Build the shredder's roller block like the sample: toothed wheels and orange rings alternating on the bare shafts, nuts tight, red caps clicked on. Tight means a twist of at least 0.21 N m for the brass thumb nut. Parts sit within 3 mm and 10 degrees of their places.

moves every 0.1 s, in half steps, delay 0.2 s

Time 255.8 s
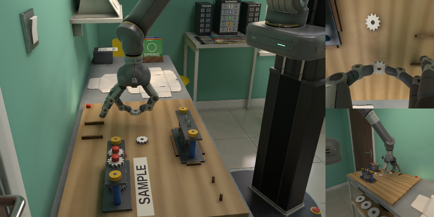C525 R477618495499600500400499495027t500473658i530609669m500523660r470608669e542478484

R573462437500498500500t500508496i500494503m500487494r500493503
R575470433500498500500i500494503r500493503
R575474433501498497500i500494503r500495503
R575480433501498497500
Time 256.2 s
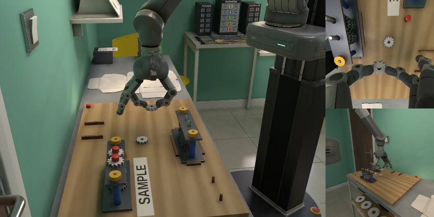C525 R493608481499600500400499494027t500473658i530601673m500523661r470600673e557466478

R578484434e569480476
R576490435500496500500i500498501r500498501e566486475
R571496438
R552506453
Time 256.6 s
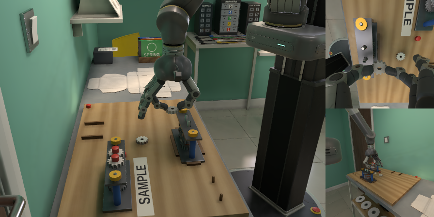C525 R510604466500600500400500493027t500473658i530596675m500523661r470596676e572460473

R532510471
R516508487
hold
R500500500499498498500
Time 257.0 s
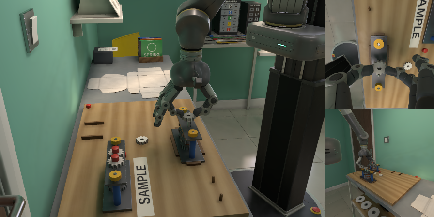C525 R520605457500600500400500492027t500473658i530595676m500523661r470595676e581459469

R498500501
hold
R501500502500502500500
R501500502500504500500
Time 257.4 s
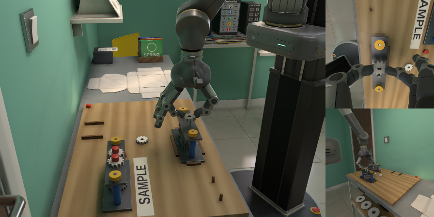C525 R520605457500600500400500491027t500473658i530595676m500523661r470595676e581459469

R498500501500508500500
R498500501500508500500
R499500503500508500500
R499506503
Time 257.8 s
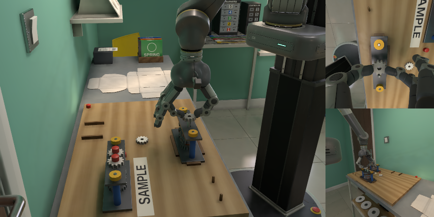C525 R520605457500600500400500495027t500473658i530595676m500523661r470595676e581459469

R500514500500502500500
R500518500
R500520500
R500520500
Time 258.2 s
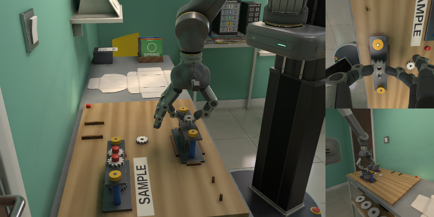C525 R520607457500600500400500498027t500473658i530595676m500523661r470595676e581461468

R500518500
R500510500
hold
hold
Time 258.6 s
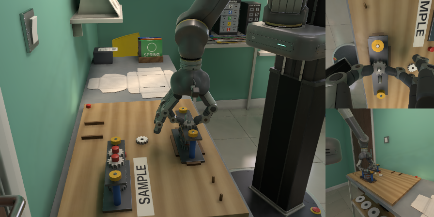C525 R520611457500600500400500498027t500473658i530595676m500523660r470595676e578463467

Rt500504498m500493497
Rt500499500m500499500
Rt500498500m500501500
R500496500t500497500m500503500
R498482501t500496500m500505500
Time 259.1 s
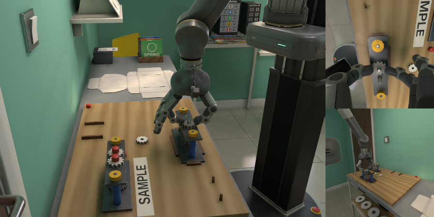C525 R520611457500600500400500498027t500472658i530595676m500523660r470595676e578463467

R495466503t500496500i500511494m500506500r500511494
R479462507500502500500t500498500i500519489r500517491
R458472512500506500500i500520488r500520488
R430498518502508499500i500517488r500516489
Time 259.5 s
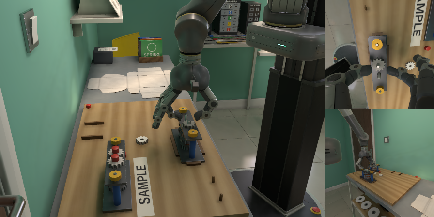C525 R519606458500600500400500498036t500469658i530601673m500528661r470600674e580461468

R411524524502510499500i500512491r500513490
R406544525500512500500r500509493e429560487
R411554524498512501500i500504496r500506495e428566490
R417562523498510501500
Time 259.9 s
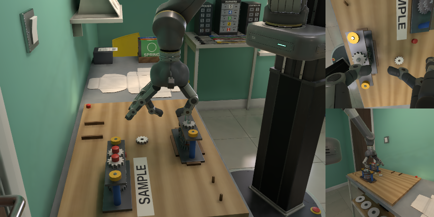C525 R503608462501600501400501505038t500468658i530622659m500529661r470620661e572465468

R427566520499508503500i500501499
R449558515499506503500
R473544508
R490522503499502503500
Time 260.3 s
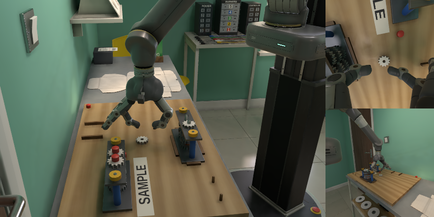C525 R486621467501600501401501512038t500468658i530625657m500529661r470624657e556480467

R497506499
hold
hold
R500514500
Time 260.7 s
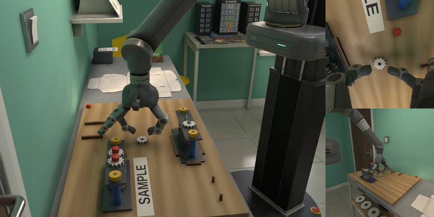C525 R483626467500600500401500513038t500468658i530625657m500529661r470624657e552486467

R500528500
R500530500
R500524500
R501514502
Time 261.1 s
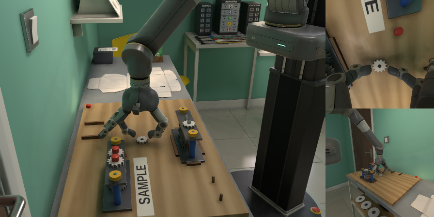C525 R483630467500600500401500513038t500468658i530625657m500529661r470624657e551488467

hold
R500500500
hold
Rt500505500m500495500
hold
Rt500505500m500494500
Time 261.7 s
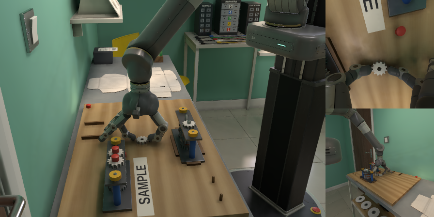C525 R483632467500600500401500513038t500468658i530625657m500529661r470624657e550490467

Rt500503500m500494500
Rt500503500m500494500
Rt500500499i500499501m500496498r500499501
Rt500501498i500495504m500495497r500495505
R500500500t500503498i500494505m500493497r500493506
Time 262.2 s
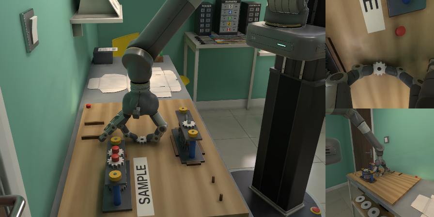C525 R483632467500600500401500513027t500473659i530625657m500524661r470624657e550490467

R500494500i500493505m500495498r500493505
R500480500t500504498i500493506r500496503
R503462501t500505498i500493505m500494498r500495504
R513440499t500506498i500492505r500493505
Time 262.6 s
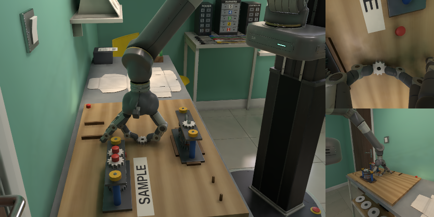C525 R483632467500600500401500513026t500472658i530619662m500522660r470618663e550489467

R528424501i500496503m500492497r500493505
R550424500t500506498i500494504m500491496r500495503e557434503
R568432499501498497500t500507497i500493504m500489495r500494503e565434503
R580444497501496497500i500495503r500494504
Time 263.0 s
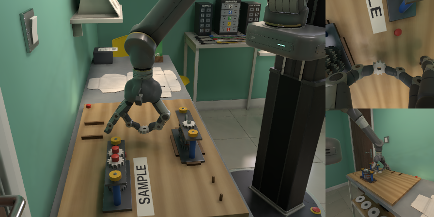C525 R486619467499600500401499513026t500473658i530610668m500522661r470611668e556479468

R588456497t500508496i500495503m500488494r500492504
R591470500502498499500i500494503m500487494r500492504
R589482499
R567496497i500495502r500495502
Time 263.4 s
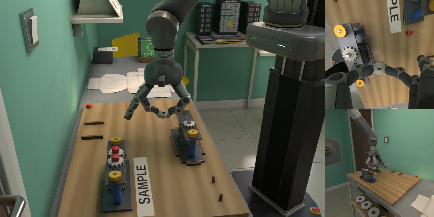C525 R503607467500600499401500512026t500473658i530605672m500522661r470604672e570465470

R543506499501498497500i500495502r500496502
R519508501
hold
hold
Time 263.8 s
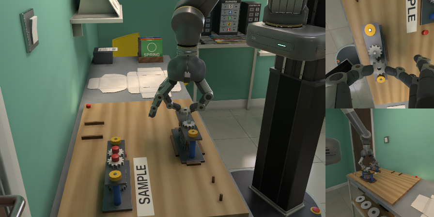C525 R518605467500600500401500511026t500473658i530598675m500522661r470597675e579458472

hold
R500500500500502500500
R500502500500504500500
R500504500500504500500
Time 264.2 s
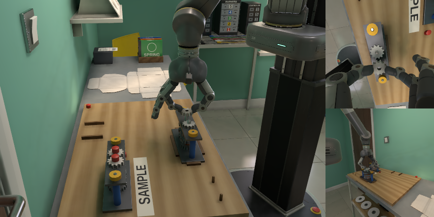C525 R519605467500600500401500510026t500473658i530595676m500522661r470595676e579458471

R500508500500504500500
R500516500
R500522500
R500522500
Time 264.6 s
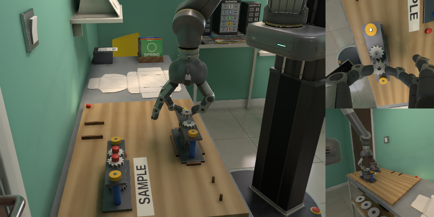C525 R519607467500600500401500514026t500473658i530595676m500522661r470595676e579459471

R500520500
hold
R500504500
hold
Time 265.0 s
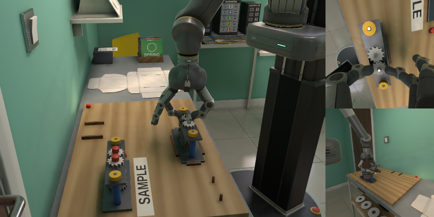C525 R519611467501600500401501514026t500473658i530595676m500522661r470595676e576462469

hold
R500500500t500506497m500490495
R500498500t500502499m500496499
Rt500499500m500501500
R500496500t500498500m500502500
R500484500t500496500m500504500
R496470497t500497500i500510495m500505500r500510495
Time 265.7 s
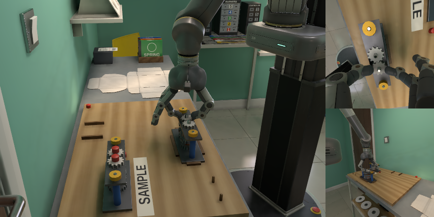C525 R519611467500600500401500513026t500473658i530595676m500522661r470595676e576462469

R479468491498494501500i500516491r500519489e508492502
R456476483498488501500i500517490m500502499r500520488
R432498472497482499500i500515490r500518488
R413518463496478497500i500512492r500511492
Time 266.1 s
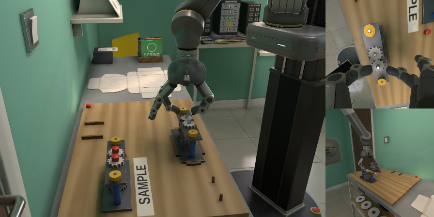C525 R517606466500600499401500512034t500470658i530603672m500527661r470604672e578460470

R405530461497476499500t500501500i500509493r500508494
R407538460496476500500t500501500i500507495
R412542462496478500500
R412546464494478501500i500503498r500501499
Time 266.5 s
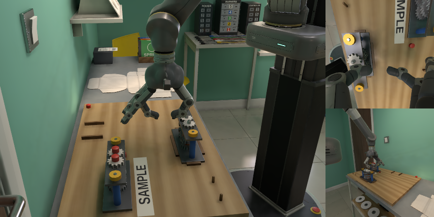C525 R499609458501600498400501496035t500470658i530620661m500528660r470622660e567468468

R413548463494478501500
R422548466495480503500e444578501
R440540474495484503500e460564502
R461528483497490502500i500501499
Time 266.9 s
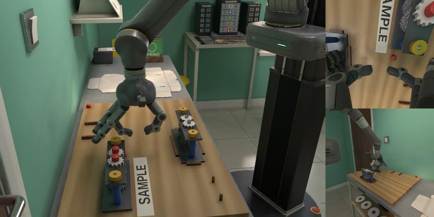C525 R480618450503600496402502478034t500470658i530625657m500528660r470624658e551485468

R482514492
R495504498
Ri500502498
R500500500498500501500
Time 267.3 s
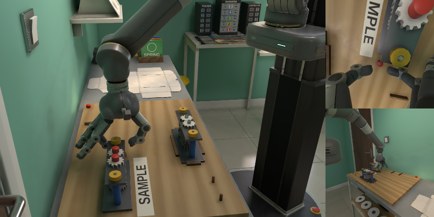C525 R471625446503600494405501470034t500470658i530623658m500528660r470624657e544496469

hold
R500502500t500504500i500502498m500496500
R502512499t500505500m500495500
R500526500i500502498m500495500
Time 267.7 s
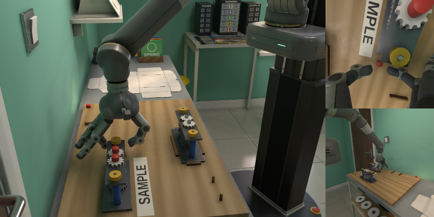C525 R470625446503600493405500470034t500470658i530623659m500528660r470624657e544495469

R500530500t500503500m500496500
R500526500t500503500m500497500
R500514500t500499499
Rt500503498i500500499m500493497r500496503
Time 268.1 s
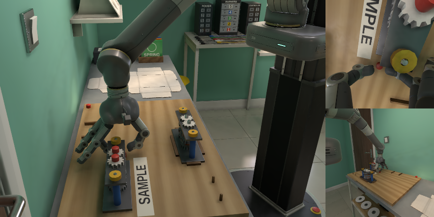C525 R470630446503600493405501470024t500475658i530622659m500522660r470624657e543498469

Rt500500499i500503498m500498499r500500499
Rt500504499i500501499m500494498r500497503
Rt500503501i500505495m500498502r500503498
Rt500504501i500504496m500497502
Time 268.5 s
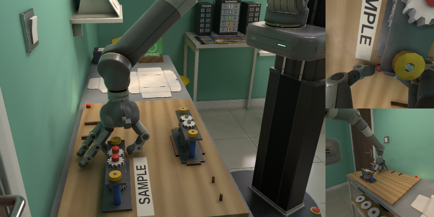C525 R470632446502600493405500470018t500476657i530620661m500517658r470622659e543500469

Rt500504501m500497502
Rt500504500m500495500
Rt500500499m500498499
Rt500502498i500502498m500495497r500498502
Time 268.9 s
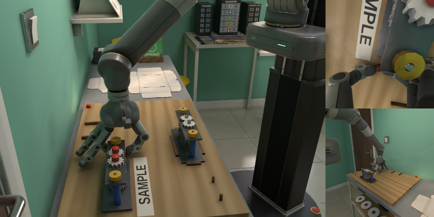C525 R470632446502600493405500470012t500480658i530620661m500515660r470625657e543500469

Rt500505497i500498502m500491495r500494505
Ri500495504m500492496r500491508
Rt500507497i500494505m500490495r500492507
R500498500i500493505r500492506
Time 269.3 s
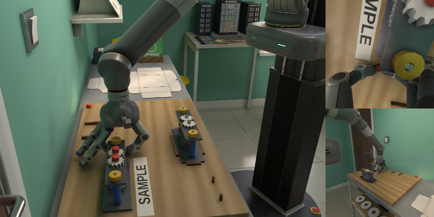C525 R470631446502600493405500470011t500479658i530619662m500514660r470622659e543500469

R500494500i500493505r500492505
R500480500i500494504
R501464502i500495503r500499501
R505440502
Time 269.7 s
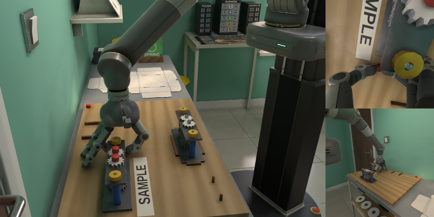C525 R470631446502600493405500470011t500480658i530611668m500514660r470610669e543499469

R513420502i500496502r500503498
R525410504t500507496i500495502
R542414509
R560428513i500495503
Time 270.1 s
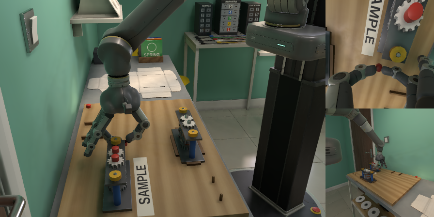C525 R472619446502600493404500470011t500480658i530605671m500514660r470607671e546490470

R576446517i500494503e561428503
R587466521
R594484521
R596500520
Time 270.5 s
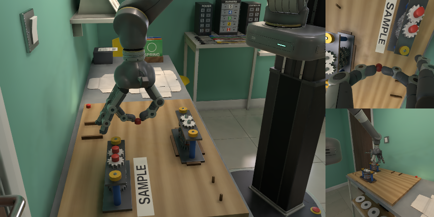C525 R484603449502600493404499470011t500480658i530599675m500514660r470605673e558472472

R596508520
R591514520
R584518520
R565516514
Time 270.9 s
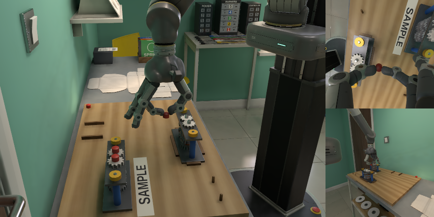C525 R505601453502600493405500470011t500480658i530596676m500514660r470604673e569460474

R543510511
R521504504
hold
hold
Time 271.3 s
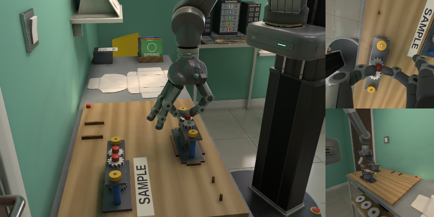C525 R519605457502600493405500470011t500480658i530596676m500514660r470604673e575456476

hold
R497498502
R496498500
R497506499
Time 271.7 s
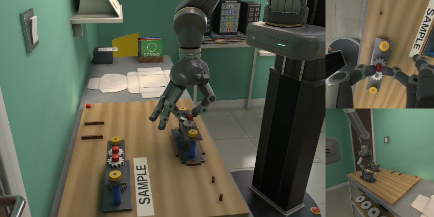C525 R520605457502600493405500470011t500480658i530596676m500514660r470604673e575456476

R498514501
R500514500
R500510500e500508491
R500506500e502506492
